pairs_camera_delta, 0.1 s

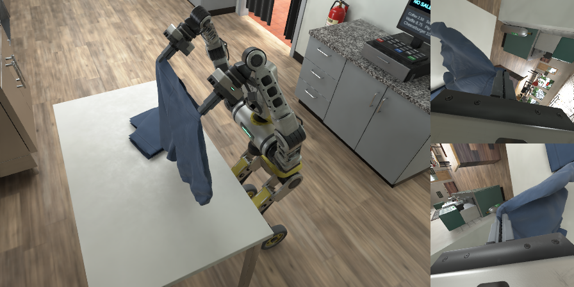R -199 -310 1117, -71 68 20, 55 34 76, 3. L -36 -101 905, -70 68 20, -55 -34 -77, 2. Base. Camera 1937, 3 -70 -72

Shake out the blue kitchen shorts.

R: position x=-10 y=-5 z=-13 rotation rx=+0.0 ry=-0.1 rz=+0.2 grip=-3 | L: position x=-10 y=-5 z=-13 rotation rx=+0.0 ry=-0.1 rz=-0.1 grip=-2 | base forward=+0 left=+0 turn_left=+0.0
